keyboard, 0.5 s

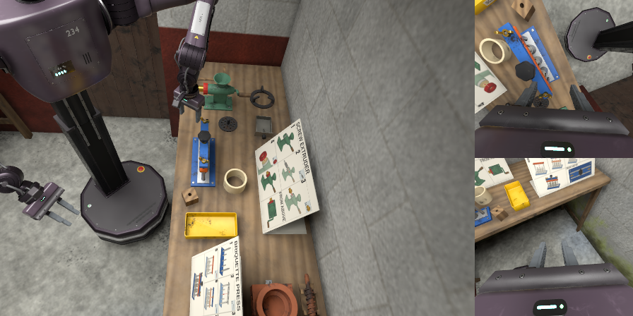R -433 946 344, 66 71 -25, -35 0 -94, 31. L -87 887 769, 0 100 0, -87 0 49, 66. Base. Camera 1162, 10 83 54, 99 -12 0

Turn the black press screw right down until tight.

esc
